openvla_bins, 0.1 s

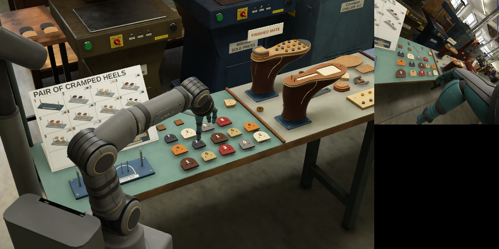R 53 11 1391, 2 81 59, 41 -54 73, 80, tips 13 -7 104, 18 85 105, 3 86 105. Base. Camera 1133, -2 -81 -59

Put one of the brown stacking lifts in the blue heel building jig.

126 136 142 128 122 124 229 128 131 128 128 126 128 128 125 128 128 128 128
